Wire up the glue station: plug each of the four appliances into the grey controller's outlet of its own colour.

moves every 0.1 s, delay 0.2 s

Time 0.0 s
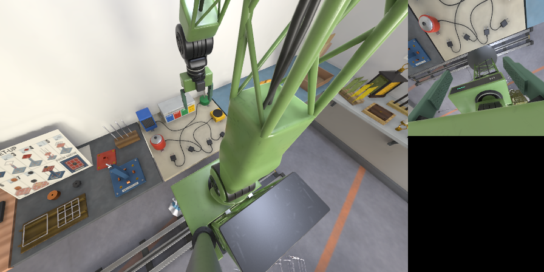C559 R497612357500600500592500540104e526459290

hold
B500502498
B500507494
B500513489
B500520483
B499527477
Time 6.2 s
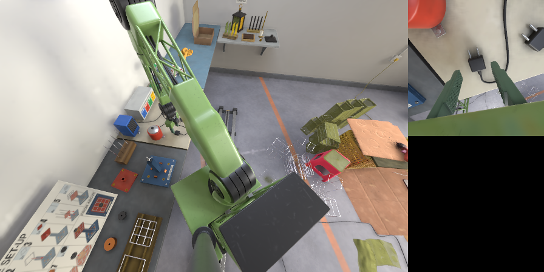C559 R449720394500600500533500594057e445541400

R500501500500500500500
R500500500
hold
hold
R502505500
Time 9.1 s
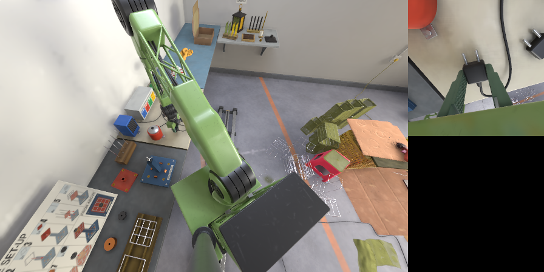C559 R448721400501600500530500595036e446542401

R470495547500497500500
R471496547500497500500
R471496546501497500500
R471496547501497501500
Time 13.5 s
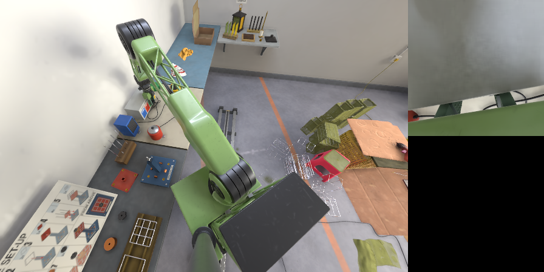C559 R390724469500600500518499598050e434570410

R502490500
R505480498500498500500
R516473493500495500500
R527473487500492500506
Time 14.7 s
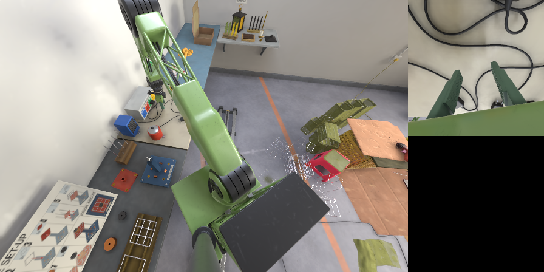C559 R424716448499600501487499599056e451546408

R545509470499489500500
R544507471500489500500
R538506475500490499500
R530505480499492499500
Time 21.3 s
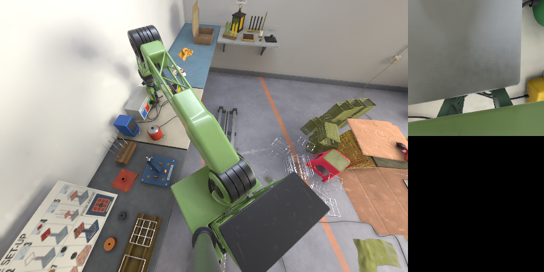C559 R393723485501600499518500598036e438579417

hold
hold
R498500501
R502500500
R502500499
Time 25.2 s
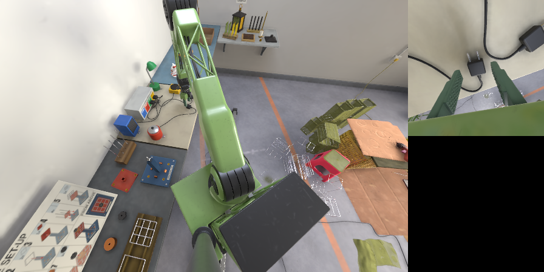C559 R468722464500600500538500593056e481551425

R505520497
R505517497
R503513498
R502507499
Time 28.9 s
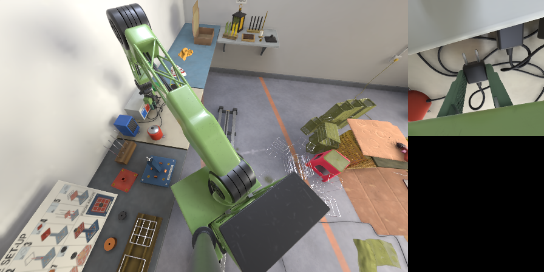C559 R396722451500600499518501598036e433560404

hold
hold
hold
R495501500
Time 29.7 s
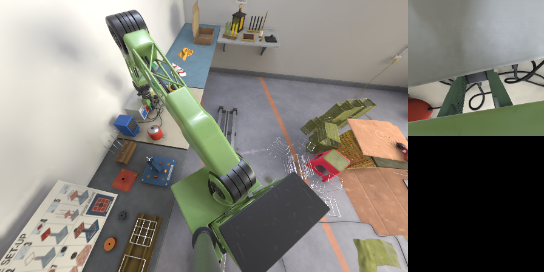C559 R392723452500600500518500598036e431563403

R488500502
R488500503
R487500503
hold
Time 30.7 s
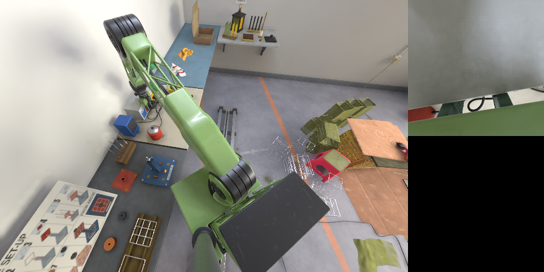C559 R387723452501600499518500598036e428565403

hold
hold
R500500499500500500500
R499500499500500500514
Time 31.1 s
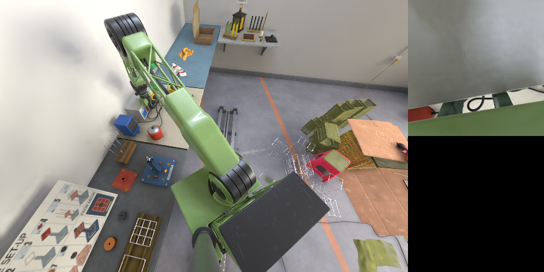C559 R388723452500600500518500598036e429564403

hold
hold
hold
R500498500
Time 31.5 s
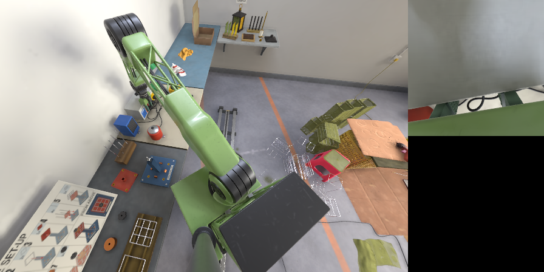C559 R387724452500600500518500598050e429564403

R502489500500501500500
R506479500500503500500
R516473504500508500500
R527474509500513500506
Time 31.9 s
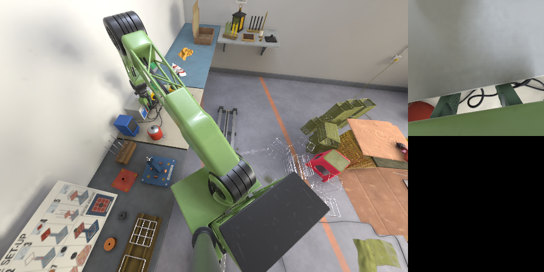C559 R388719452500600500520500598050e430560402

R538485516500517500500
R544498522500518500500
R546506525500519500500
R546506525500519500500
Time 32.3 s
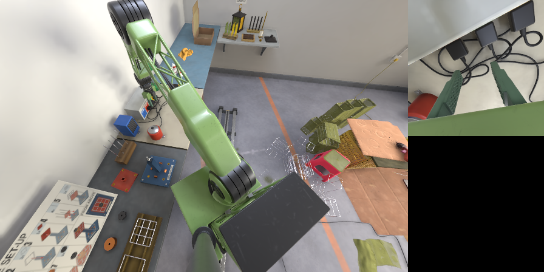C559 R404712459500600500542500591056e441553406

R545505525500518500500
R545507526500518500500
R545507525500519500500
R546506525500519500500
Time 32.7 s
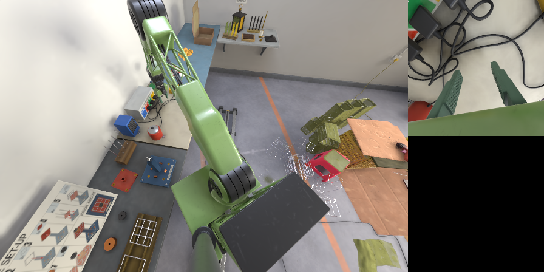C559 R424715470499600500566500575056e455554415

R546506525500518499500
R545506525500518499500
R545506525500518500500
R545506525500518500500
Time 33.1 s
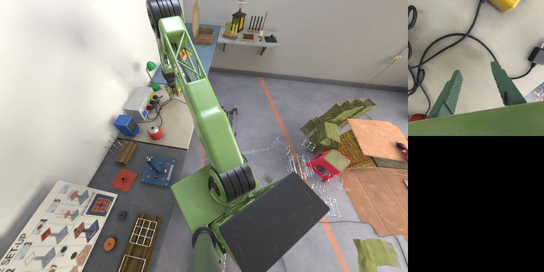C559 R444718481500600500585500553056e469557423

R546507525500519500500
R544506525500518500500
R539505522500516500500
R531504517500513500500
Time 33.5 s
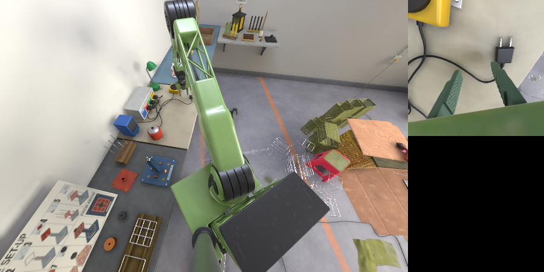C559 R464720492499600500596501527056e483561431

R520503511500508499500
R511501506501504499500
R504501502
hold
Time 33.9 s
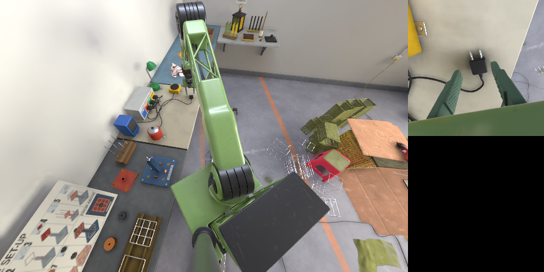C559 R474722497500600500599500514056e490563434

hold
hold
R500506498
R500513496
R500518495499500500500
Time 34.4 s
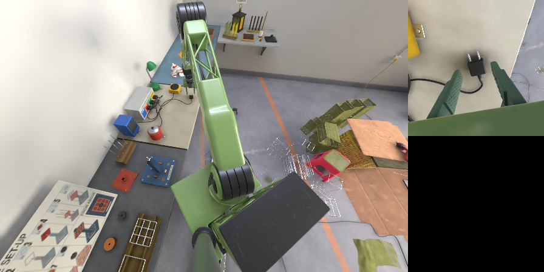C559 R474722497500600501599500513056e490564434

R500519494
R500517495
R500513496
hold
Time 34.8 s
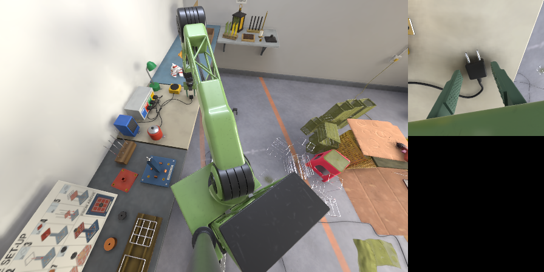C559 R474730495500600500599500513056e489569436

hold
R500500500500500500460
R500501500500500500460
R500500500500500500460
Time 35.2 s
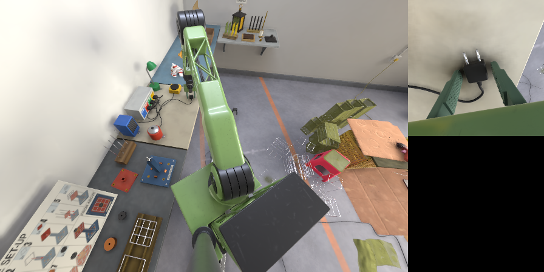C559 R474732494500600500599500513056e489570436

R500500500500500500460
R500500500500500500490
R500500500500500500490
R500499500500500500490
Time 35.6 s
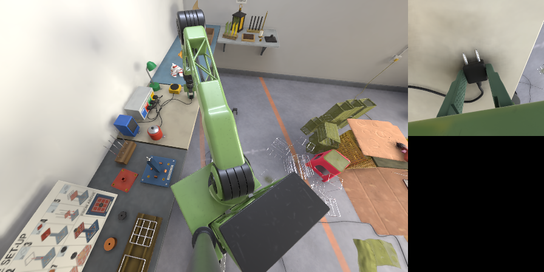C559 R474732494500600500599500513037e489570436

hold
hold
hold
R498490499500498500500
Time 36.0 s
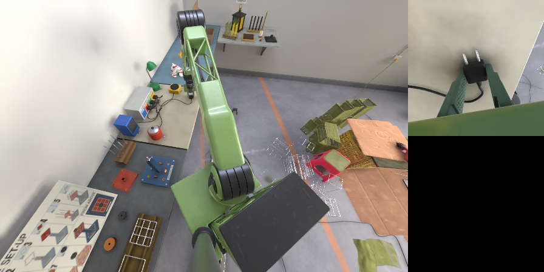C559 R474732494500600499599500513036e489570436

R495479497500495500500
R488470490500490500500
R480469482500485500500
R472476476500482500500
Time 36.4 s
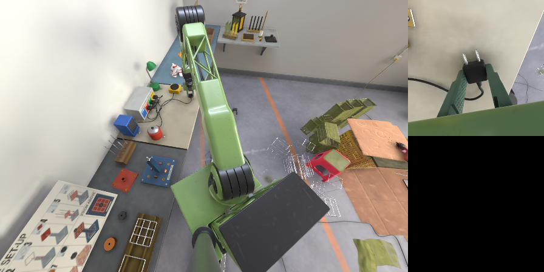C559 R471724492500600500598500522036e488563433

R467486472500481500500
R465494471499482500500
R464497469499482500500
R464497469500482500500
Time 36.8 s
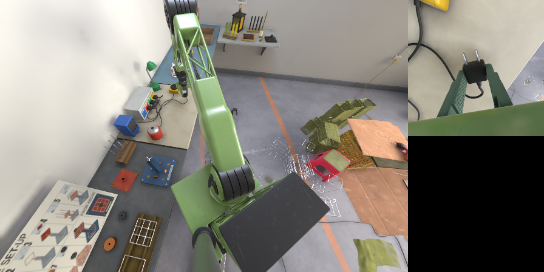C559 R458717481500600500588500548036e478554425

R464497470500482500500
R464497470500482500500
R464497470500481501500
R464497470500481501500
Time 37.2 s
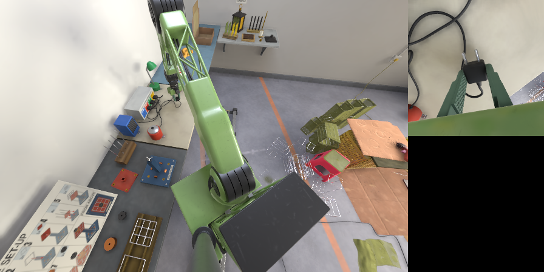C559 R442716467500600500571500570036e465550418

R464497470499482500500
R464497470499482500500
R464497470500482500500
R464497470500482500500
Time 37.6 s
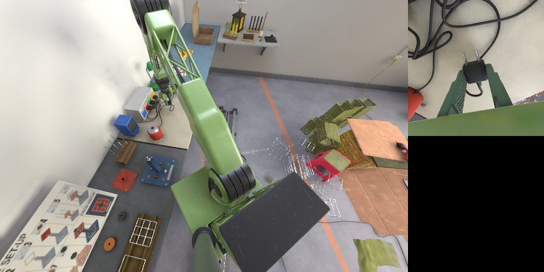C559 R426715454500600500548500587036e453548410

R463497470500482500500
R465498471500485501500
R467501474500488501500
R468507481
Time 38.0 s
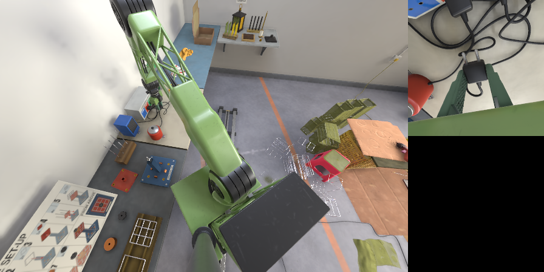C559 R410713441500600500524500597036e440546400

R468513487499498500500
R473518493
R477520498
R485515501
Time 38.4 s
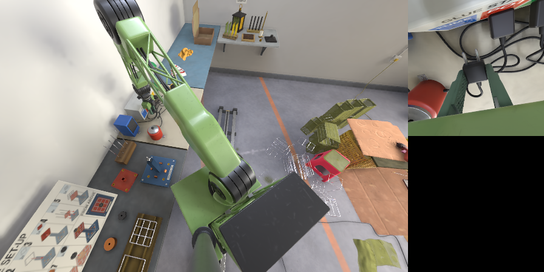C559 R397719435500600499518501598036e430551396

R492508501
R498502500
hold
hold
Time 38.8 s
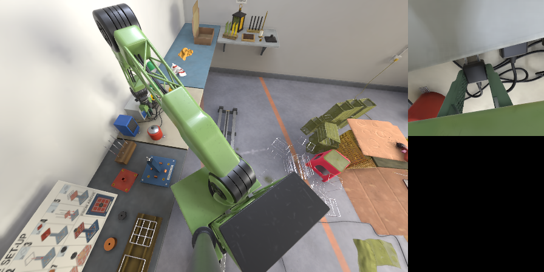C559 R392723435499600500518501598036e427556396

R500500500
R499500500
R495501500501500499500
R491501500501499499500
R489501501
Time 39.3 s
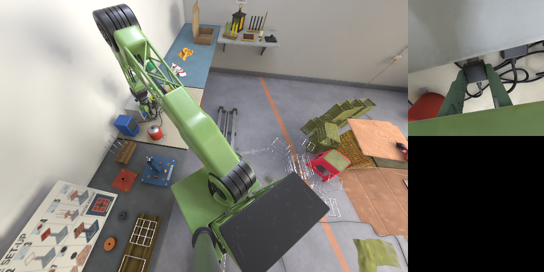C559 R391723435500600500518500598036e426557396

R489500502500500499500
R489500502
R488500502
R488500502
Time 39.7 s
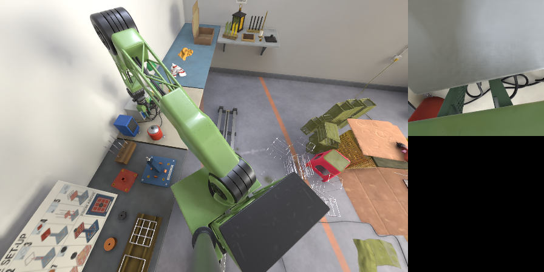C559 R387723435501600500518500598036e423559395

R488500502
R490500502
hold
hold
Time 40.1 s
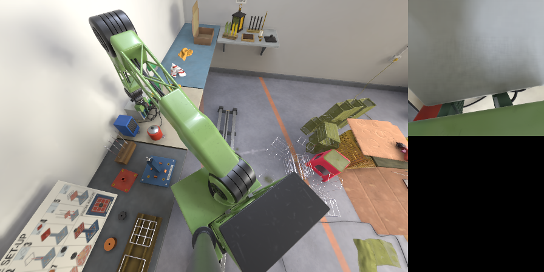C559 R384723436502600500517500598036e422560394

R498500501
R502500500
R502500500
R502500499
hold
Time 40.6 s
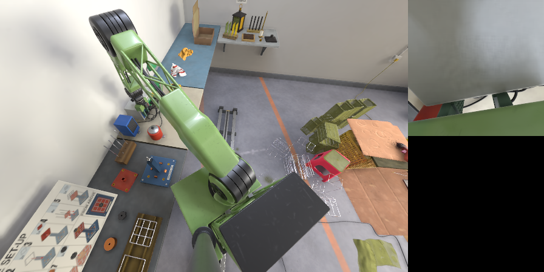C559 R385723436501600500518499598036e423559394

hold
R500500499
R500500500501500500514
R500500500
R500500500
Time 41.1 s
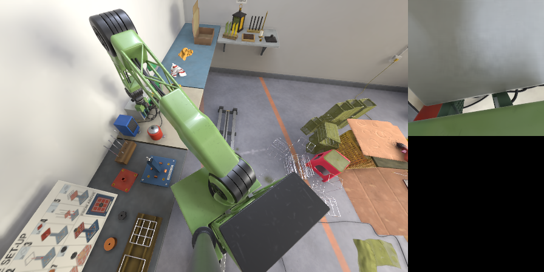C559 R385723436501600501518499598036e423559394

hold
R500499500
R501491500
R504480500
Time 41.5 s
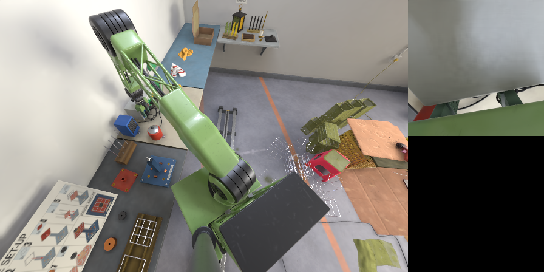C559 R385723436501600501518499598050e423559394

R513469501
R522464503499500500540
R530466509499500500540
R537471515500500500540
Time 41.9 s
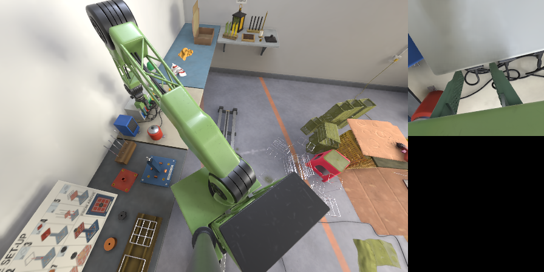C559 R390711436501600501518499598054e429548392

R540474518500500500538
R541475518
R541476518
R539477517
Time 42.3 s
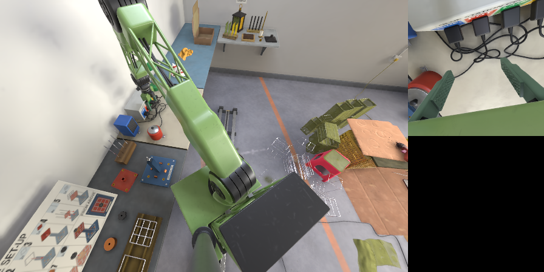C559 R407699444500600501518499598104e443537395

R533480515
R526485511
R516491507
R508495504
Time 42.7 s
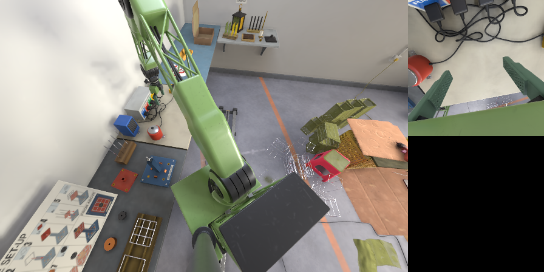C559 R422691450500600501518499598104e455529397

R502499502
hold
hold
hold
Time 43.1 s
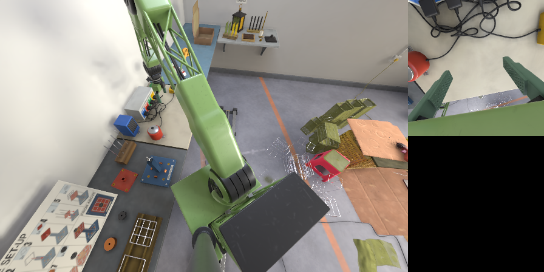C559 R424689451500600501518499598104e457528398

R500500500
hold
hold
hold
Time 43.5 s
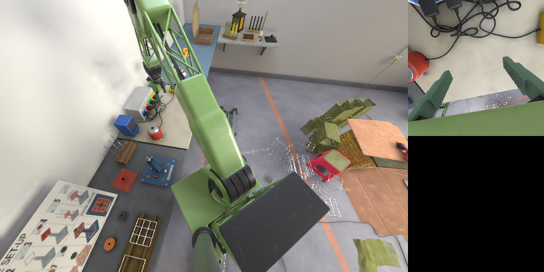C559 R424689451500600501518499598104e457528398

hold
hold
hold
hold
